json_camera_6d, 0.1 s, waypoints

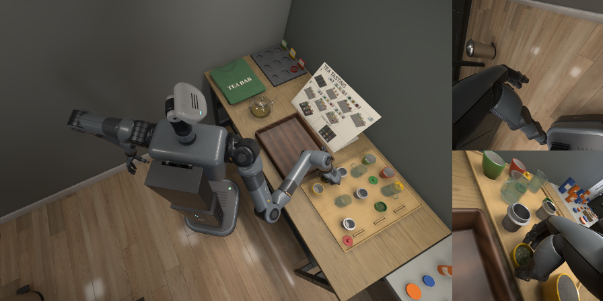R 548 151 1138, 3 42 91, 89 40 -22, 44, tips 16 12 124, 26 73 125, 6 72 125, -13 40 60. L -577 104 1426, 50 56 66, 85 -45 -27, 96, tips 17 13 122, 29 -106 123, 6 -107 125, -18 -107 121. Base. Camera 2000, -4 -41 -91
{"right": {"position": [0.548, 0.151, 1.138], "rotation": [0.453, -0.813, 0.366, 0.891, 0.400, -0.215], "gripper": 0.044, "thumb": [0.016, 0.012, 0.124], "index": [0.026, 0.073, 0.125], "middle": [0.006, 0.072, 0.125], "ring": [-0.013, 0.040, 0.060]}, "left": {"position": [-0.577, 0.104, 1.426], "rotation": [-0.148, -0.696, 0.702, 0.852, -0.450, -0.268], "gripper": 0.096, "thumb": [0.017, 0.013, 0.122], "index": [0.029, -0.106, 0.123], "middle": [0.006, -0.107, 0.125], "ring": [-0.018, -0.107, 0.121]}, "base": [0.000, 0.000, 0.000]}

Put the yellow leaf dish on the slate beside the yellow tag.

{"right": {"position": [0.548, 0.148, 1.132], "rotation": [0.443, -0.815, 0.374, 0.896, 0.388, -0.217], "gripper": 0.030, "thumb": [0.017, 0.030, 0.122], "index": [0.025, 0.065, 0.124], "middle": [0.006, 0.064, 0.123], "ring": [-0.013, 0.041, 0.058]}, "left": {"position": [-0.577, 0.104, 1.426], "rotation": [-0.148, -0.696, 0.702, 0.852, -0.450, -0.267], "gripper": 0.096, "thumb": [0.017, 0.013, 0.122], "index": [0.029, -0.106, 0.123], "middle": [0.006, -0.107, 0.125], "ring": [-0.018, -0.107, 0.121]}, "base": [0.000, 0.000, 0.000]}
